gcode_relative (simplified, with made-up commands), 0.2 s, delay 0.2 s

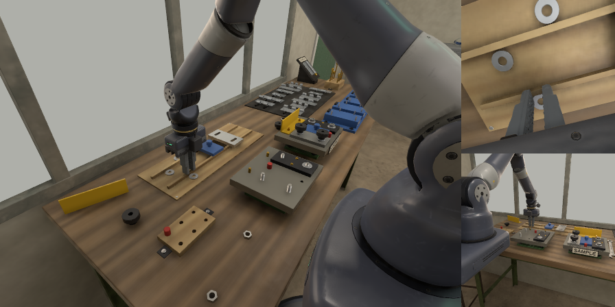R 573 -37 25, 0 0 -100, -2 -100 0, 14. Base. Camera 157 352 438, 48 -69 -54, -81 -58 2

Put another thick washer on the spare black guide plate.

G91 G1 X-8.8 Y0.3 Z6.4 A-0.1 B0.1 C-0.1 S41.5
